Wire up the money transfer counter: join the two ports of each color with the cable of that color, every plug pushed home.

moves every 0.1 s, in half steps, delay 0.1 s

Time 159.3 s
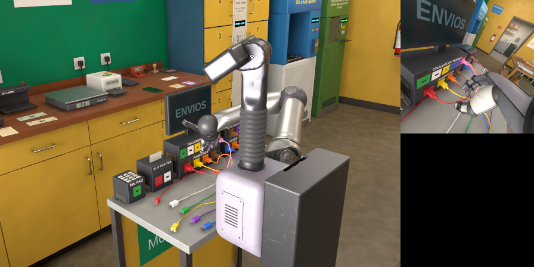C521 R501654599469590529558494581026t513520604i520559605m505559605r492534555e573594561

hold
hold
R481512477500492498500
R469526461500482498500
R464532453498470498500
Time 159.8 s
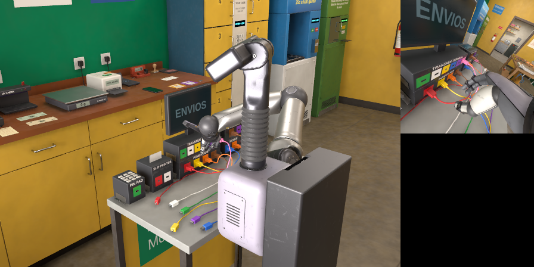C521 R500656597468590528555494584026t513520604i520559605m505559605r492534555e572594561

R466528455498462498500
R469524461496458497500
R473524464496456497500
R473524464498454498500
R471524464498454498500
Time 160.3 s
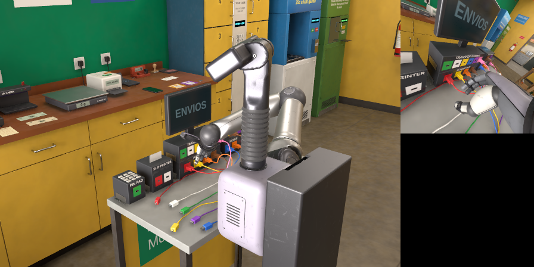C521 R493662588463592516527494596026t513520604i520559605m505559605r492534555e572596562

R471524464498454498500
R470524466499454496500
R470524466497454495500
R470524466496454497500
R470522466496456497500
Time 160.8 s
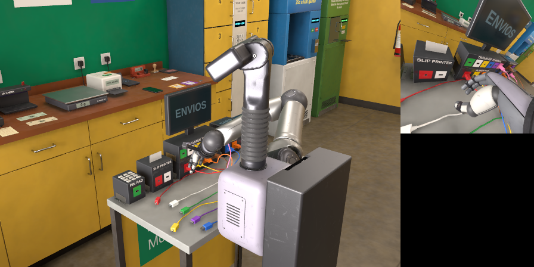C521 R486667580463593502494496600026t513520604i520559605m505559605r492534555e574598563

R470524466498456498500e501518508
R470524466498454498500e497510506
R470524466498454498500e493510507
R470522466498454498500e487502504
R471524464498456498500e481500505
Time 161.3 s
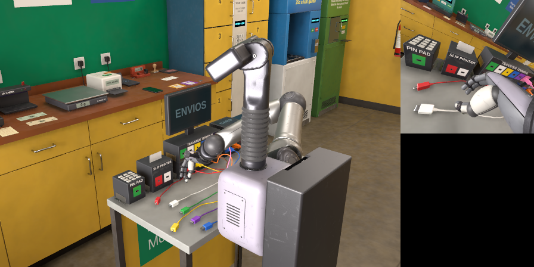C521 R481672574466593489464498593026t513520604i520559605m505559605r492534555e573600564

R471524464498456498500e477496505
R470522466496458497500e473494504
R479514477498470498500e479496503
hold
R497502495500494500500
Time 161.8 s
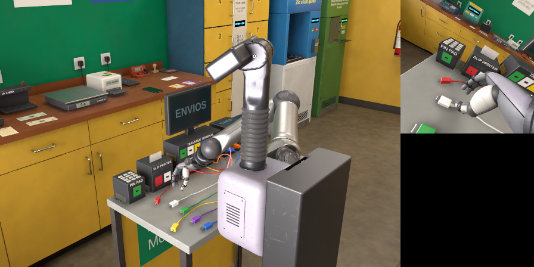C521 R476677567472594479439500580026t513520604i520559605m505559605r492534555e568599565

hold
hold
R498498498
R497512495
R493536491
R491556489500500498500
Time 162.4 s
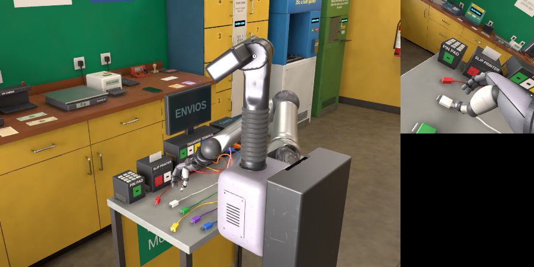C521 R475678567472594478438500579026t513520604i520559605m505559605r492534555e567600566

R490562486
R491552489
R495538493
R499522496
hold
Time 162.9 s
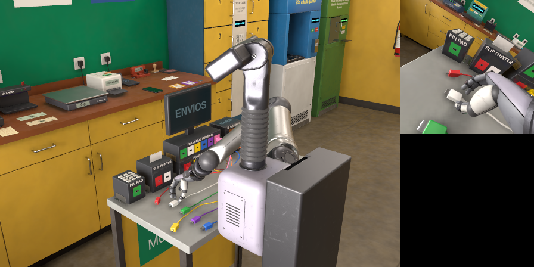C521 R474689565473594478438500579026t513520604i520559605m505559605r492534555e562606569

R500504498t500504500i500496500m500496500
hold
Rt500504500i500496500m500496500
Rt500503500i500496500m500496500
Rt500503500i500496500m500496500
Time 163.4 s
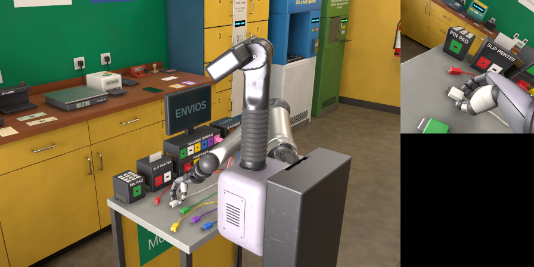C521 R474690565473594478438500579018t513524604i520555605m505555605r492534555e561607569

Rt500503500i500496500m500496500
Rt500499500i500501500m500496500
Rm500496500
R498498498m500495500
R498494498t500501500i500499500m500500499
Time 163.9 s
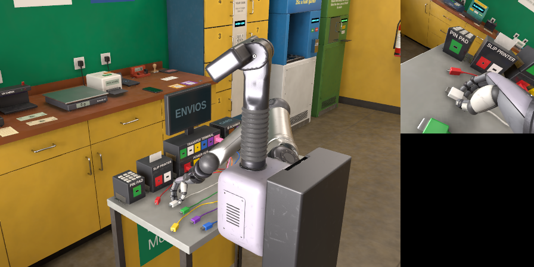C521 R474690565473594478438500579015t513524604i520554605m505550605r492534555e561607569

R498488498t501509498i499496499m500498498r500500499
R500478498t501516495i499492498m500496497r500500497
R500464498t501516495m500494497
R500450498t501514496i499492498e518470486
R498452498m499493497r500500498
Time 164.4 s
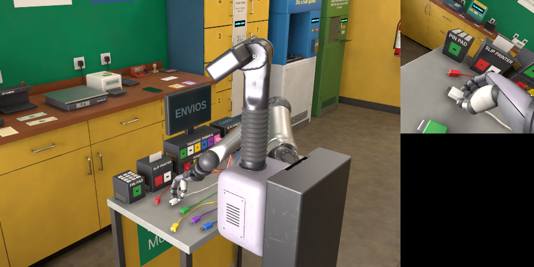C521 R474687565473594478438500579011t513527604i520553605m506549604r492534553e562605569

R498468498t501515495r500500498
R500486498i498491497m499493497r500500498
Rt501510496i499495498m500495499r500500498
Rr500500498
Rt499494504i501501502m501500503r500500505
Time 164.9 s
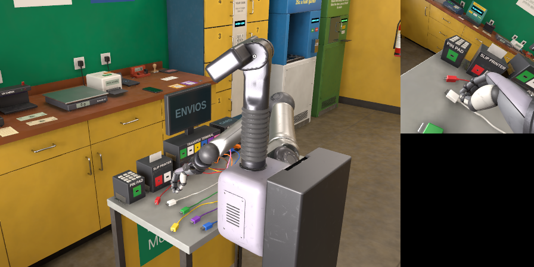C521 R474681565473594478438500579000t513538601i519546603m505543602r492534550e564601567

R498498498t499495504m500499502
Rt499497503i501499502
R498494498t499493501i500504500m500509500
R498478498t500486500i500511500m500516500
R500460498t500487500
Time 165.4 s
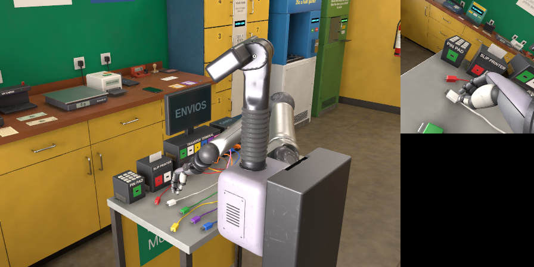C521 R474680565473594478438500579003t513532605i520548605m505546605r492534555e564600566

R500462498t500491500
hold
hold
Rm500501500
hold
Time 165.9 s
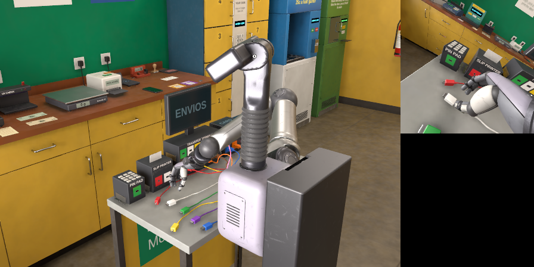C521 R474675565473594478438500579025t513520605i520558606m505558605r492534555e566597565

hold
R499502504500510500500
R503506510500518500500
R504508517500526502500
R504508517500526502500
R502506512500518500500
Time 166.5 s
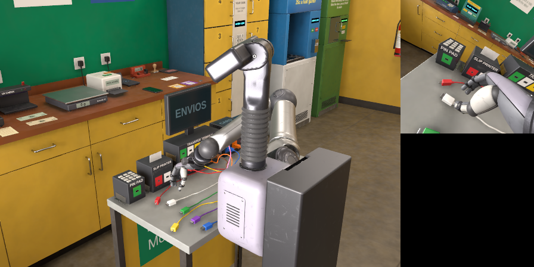C521 R475676567470594481447500585026t513520605i520558606m505559605r492534555e565599565

R501502506500510500500
hold
hold
hold
R491526491
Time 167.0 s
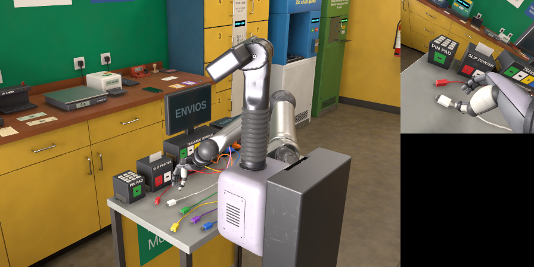C521 R475677569469594483452500588026t513520605i520558606m505559605r492534555e565599566

R484550486500498498500
R482564483
R486560486
R491544491
R497530495
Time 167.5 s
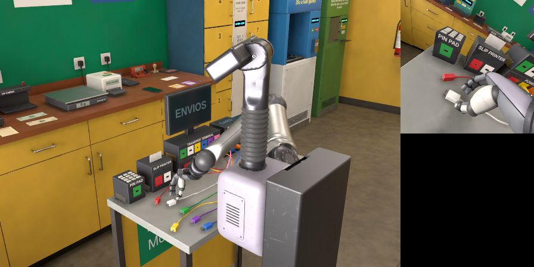C521 R472687566470594482451501587026t513520605i520558606m505559605r492534555e558603568

R498516498
Rt500505500i500495500m500496500
Rt500506500i500494500
R500500498i500494500m500495500
Rt500505500i500494500m500495500
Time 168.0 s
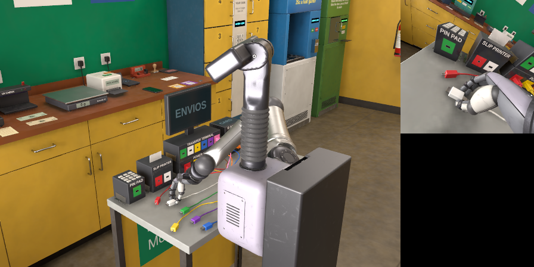C521 R472690566470594483451501587018t513524605i520554606m505556605r492534555e556605569

Rt500501500i500499500m500495500
Rt500500499m500495500
Rm500495500
Rm500495500
R498498498t500503499i500497499m500499499
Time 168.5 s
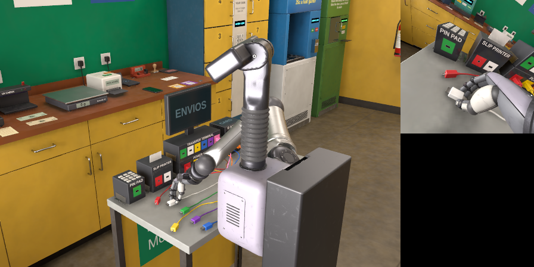C521 R472690566470594483451501587014t513524604i520553606m505549605r492534555e556605569

R498496498t501511497i499493498m500498498r500500499e506506503
R498492498t501518495i499491497m500495497r500500497e508504501
R500482498t501514497i499493498m500496498e510496497
R500472498t501512497m499495498
R500456498r500500498
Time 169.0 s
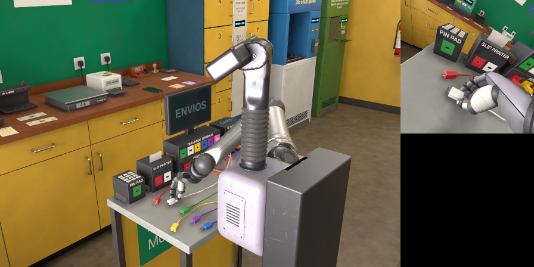C521 R472688566470594483451501587011t512527604i520551605m506549605r492534553e557606570

R498448498t502513496i498492498m499494498r500500498
R498458498r500500498
hold
R500492498i499491497r500500498
hold
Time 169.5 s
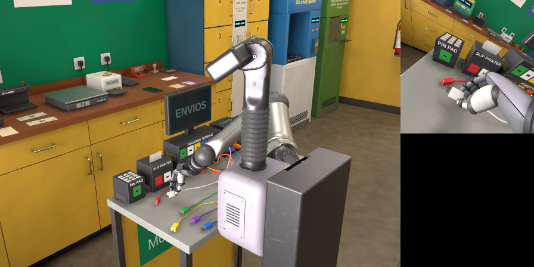C521 R472681566470594482451501587011t512526604i520552606m505548605r492534550e559601567

hold
R508486503502514500500r500501498
R515476508502528500500
R519470509502540500500
R521472511502544500500
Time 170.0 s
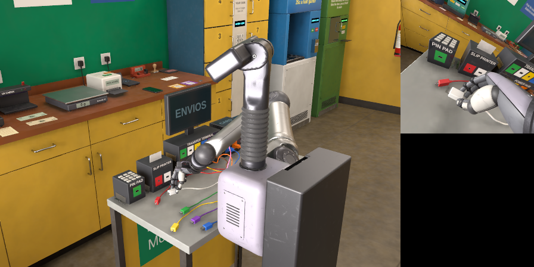C521 R474679567468594486460500592011t512526604i520551606m505548605r492535547e560600567

R521478511502546498500r500501500
R522482513502546498500
R524488513502546498500
R526490514500546500500
R526494514500546500500e486498500
